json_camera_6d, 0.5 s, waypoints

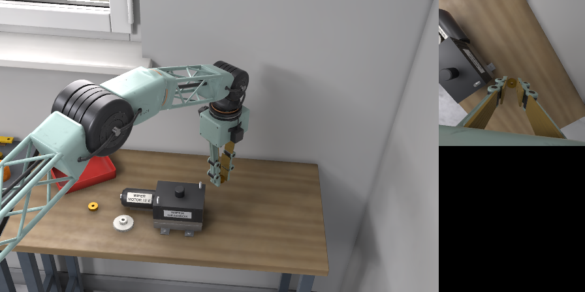R 3 88 1661, -5 76 65, 72 -42 56, 26. Camera 1237, 5 -76 -65
{"arm": {"position": [0.003, 0.088, 1.661], "rotation": [-0.697, -0.492, 0.522, 0.715, -0.423, 0.556], "gripper": 0.026}}

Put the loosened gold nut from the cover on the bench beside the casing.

{"arm": {"position": [0.010, 0.122, 1.704], "rotation": [-0.312, -0.634, 0.707, 0.949, -0.166, 0.269], "gripper": 0.000}}
